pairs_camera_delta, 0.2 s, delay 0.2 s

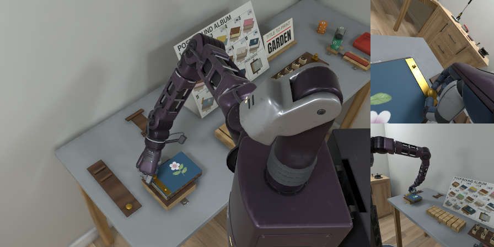R -103 176 1206, 0 64 76, -40 70 -59, 7, tips 14 25 90, 15 52 91, 5 37 59, -8 34 53, -18 33 48. Base. Camera 1895, 0 -64 -77

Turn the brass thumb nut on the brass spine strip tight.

position x=-1 y=+0 z=+0 rotation rx=+0.4 ry=+6.1 rz=+7.4 grip=-7 thumb thumb_x=+3 thumb_y=+17 thumb_z=-8 index index_x=+4 index_y=-16 index_z=-9 middle middle_x=+0 middle_y=+0 middle_z=-4 ring ring_x=+0 ring_y=+0 ring_z=-3 little little_x=+0 little_y=+0 little_z=-3 | base forward=+0 left=+0 turn_left=+0.0
